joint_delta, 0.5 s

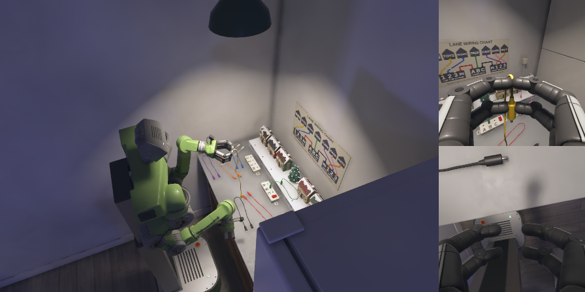R joints -5 -58 72 100 118 150 -136, 308 -177 50, 0 0 -100, -18 -98 0, 25, tips 18 -21 131, 18 20 130, -18 21 130, -18 -21 130. L joints -29 -38 87 117 146 105 -123, 431 4 485, 86 -47 -18, -48 -88 0, 0, tips 19 6 131, 18 -6 131, -18 -11 129, -18 11 129. Torso joints 690. Base. Camera 80 -911 1532, 20 67 -71, 93 -35 -7

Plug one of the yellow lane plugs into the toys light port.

Ri500500500m500500500r500500500 Lt499481483i500528475m500526480r500474480 B500500500
